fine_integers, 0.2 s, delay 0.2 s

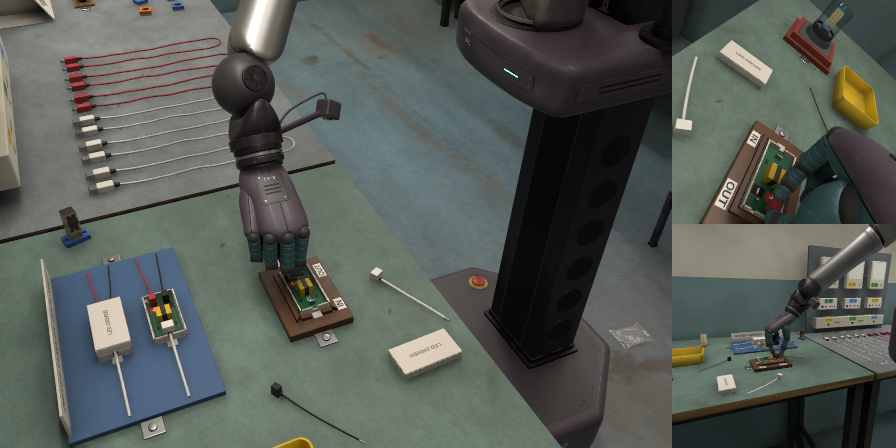R 532 183 39, 0 0 -100, 4 100 0, 1, tips 15 34 124, 16 58 125, 6 44 70, -10 41 63, -22 40 56. Base. Camera 720 787 615, -30 -72 -63, -92 39 0
53237,18283,3908,602,31403,-65,146,1488,3443,12433,1590,5771,12531,632,4407,7030,-990,4095,6261,-2164,4015,5623,0,0,0

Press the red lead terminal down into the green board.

53238,18287,3916,604,31404,-61,764,1493,3116,12422,1485,6232,12544,634,4415,7327,-990,4095,6461,-2172,3914,5897,-6,-2,0
